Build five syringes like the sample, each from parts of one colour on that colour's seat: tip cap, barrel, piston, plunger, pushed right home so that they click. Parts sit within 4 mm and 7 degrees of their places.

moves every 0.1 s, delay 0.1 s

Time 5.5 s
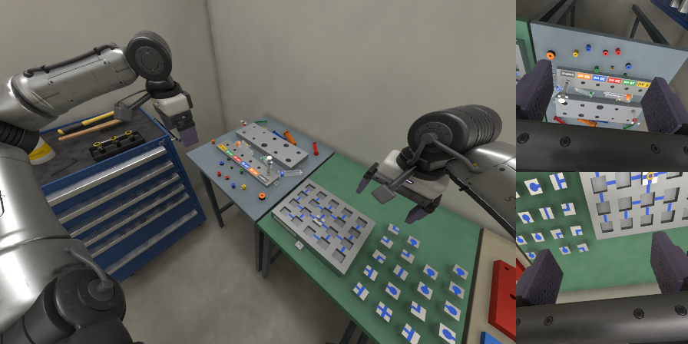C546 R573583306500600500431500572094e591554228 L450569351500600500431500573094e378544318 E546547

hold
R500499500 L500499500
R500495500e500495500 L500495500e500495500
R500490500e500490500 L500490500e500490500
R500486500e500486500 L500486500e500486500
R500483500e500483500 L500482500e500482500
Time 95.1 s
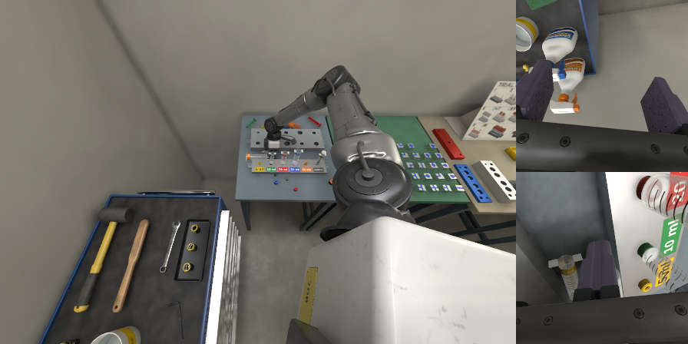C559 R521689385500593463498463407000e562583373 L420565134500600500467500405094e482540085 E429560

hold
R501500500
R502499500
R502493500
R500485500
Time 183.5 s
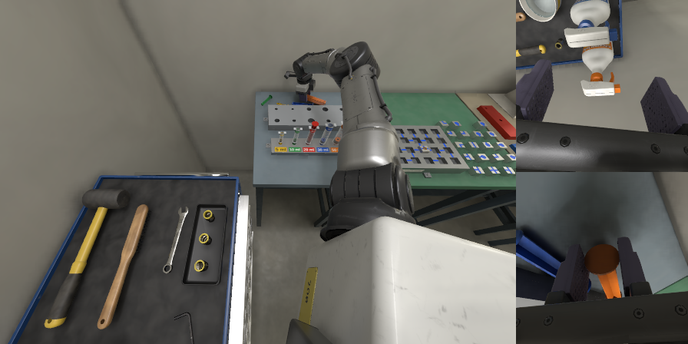C559 R564646451526595515545474586034e569567373 L421530166500600500467500405094e479502112 E429560

R502495495500494503500e506483497
R502496495500494503500e502482497
R502495495500494502500e501481496
R501493495501494503500e504482497
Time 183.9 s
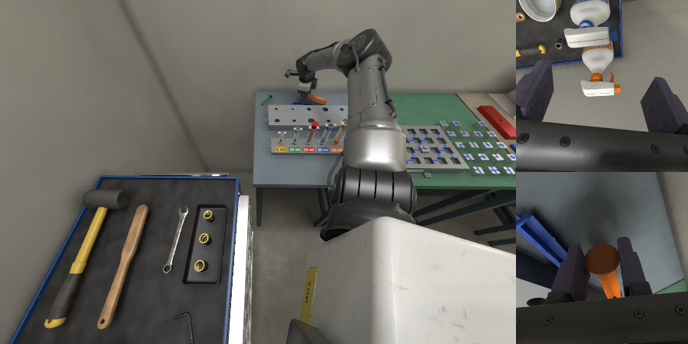C559 R564643450521596518538475589034e571560372 L421530166500600500467500405094e479502112 E429560

R501494495501494503500e502484498
R501492491500488505500e506478494
R501486484500479510500
R503482479500473513500
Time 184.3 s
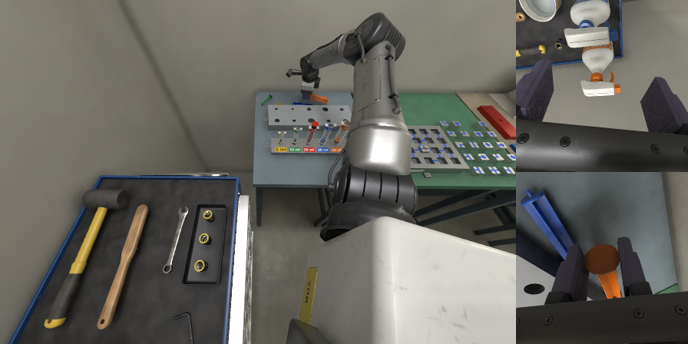C559 R564640447514597521528476593034e572551370 L421530166500600500467500405094e479502112 E429560

R505482476499472513500
R503483475497471513500
R502482474495470514500
R502480472493468515500
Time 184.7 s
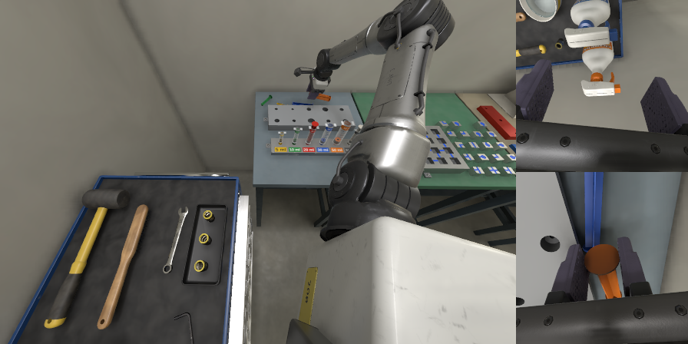C559 R566633437486597520492479597034e586541362 L421530166500600500467500405094e479502112 E429560

R503479470492466515500
R504478469491466514500e531517486
R505478468489467512500e528524488
R506478468487467511500e519526493
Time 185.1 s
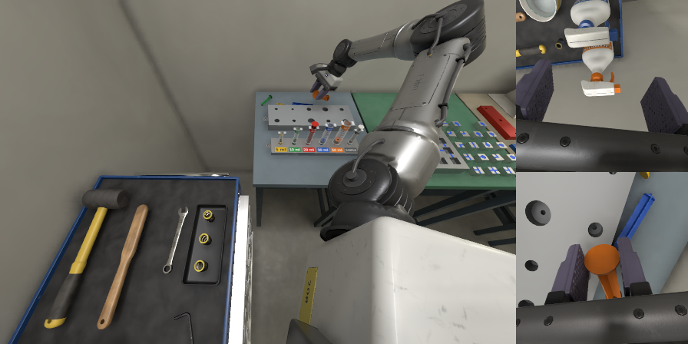C559 R567624424461592496451483585034e602545355 L421530166500600500467500405094e479502112 E429560

R507477468486467509500e508520500
R508476469485467507500
R509476469484467505500
R510476468483467504500
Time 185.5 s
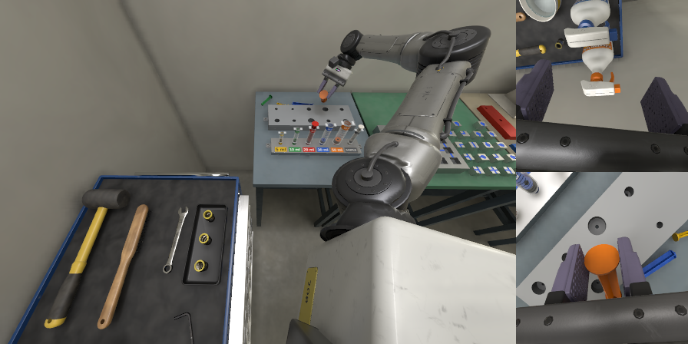C559 R570614410459582460418487556034e607552353 L421530166500600500467500405094e479502112 E429560

R511476468483467502500e490494506
R511476470483468501500e489489505
R510480476485473499500e483479506
R508484482489480498500e478470506
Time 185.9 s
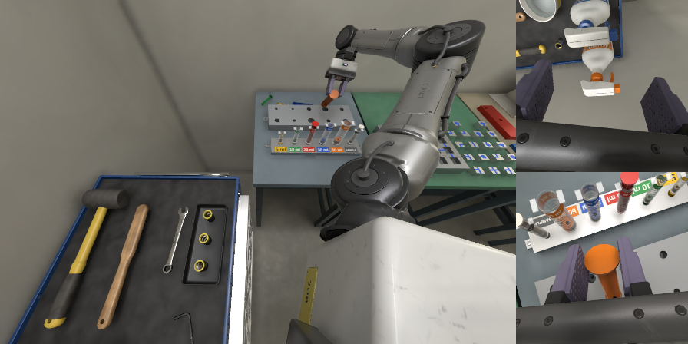C559 R575604397483567427402491515034e603550355 L421530166500600500467500405094e479502112 E429560

R507487486491484497500e474467505
R506488487492484498500e473469504
R507487484491482497500e470469504
R509483481489478495500e468467501
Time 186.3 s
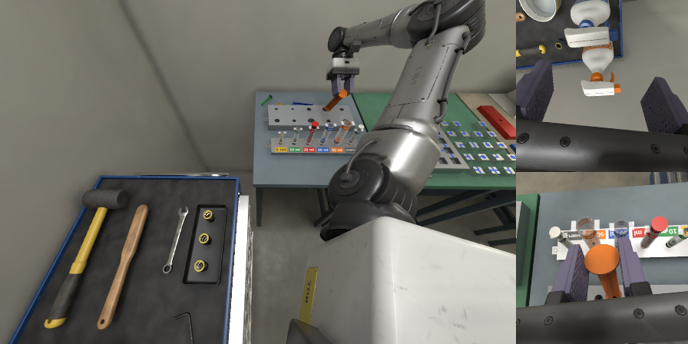C559 R578599390506555417401494488034e593537357 L421530166500600500467500405094e479502112 E429560

R511480478488475494500e470468498
R512478476487472492500e472468494
R512479477488471490500e468467492
R511484480490473490500e463470493
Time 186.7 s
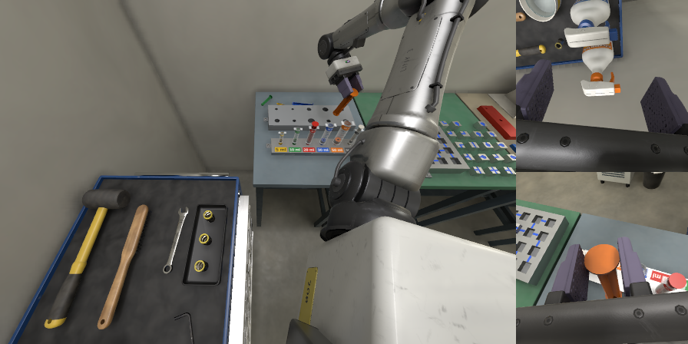C559 R583591380541539417411497454034e580523356 L421530166500600500467500405094e479502112 E429560

R508491484492478491500e464477495
R505499489495486494500e474489499
R504505494497493497500e485497501
R502504498499497499500
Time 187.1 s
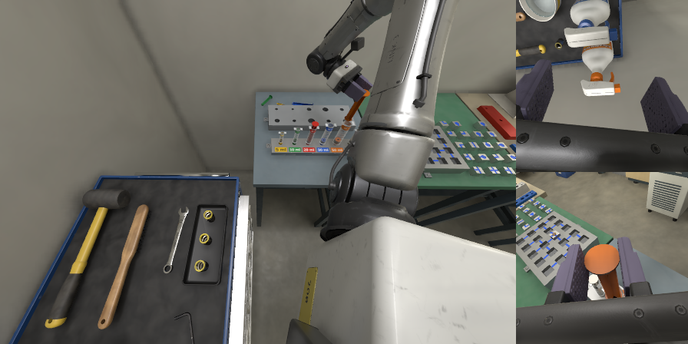C559 R586587373570522432430500428034e566513354 L421530166500600500467500405094e479502112 E429560

hold
hold
hold
R500504501e496502502
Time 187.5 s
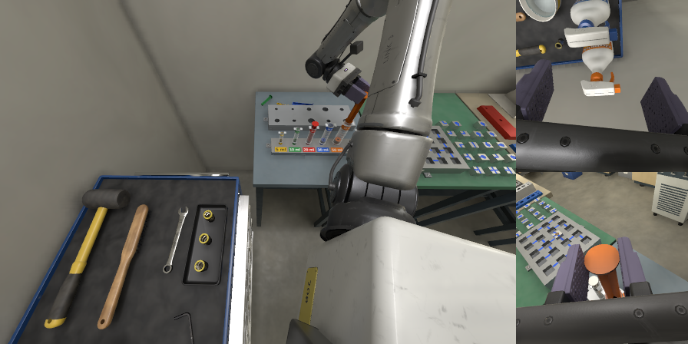C559 R587588372572521434432500426034e565513354 L421530166500600500467500405094e479502112 E429560

R500508501e492504504
R500508500e490504505
R500507500e491502504
R500504500
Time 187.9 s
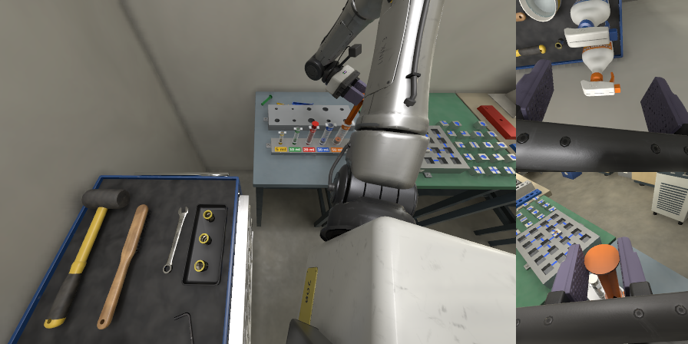C559 R587590373572521434432500427034e562514356 L421530166500600500467500405094e479502112 E429560

hold
hold
R500508500
R500517500
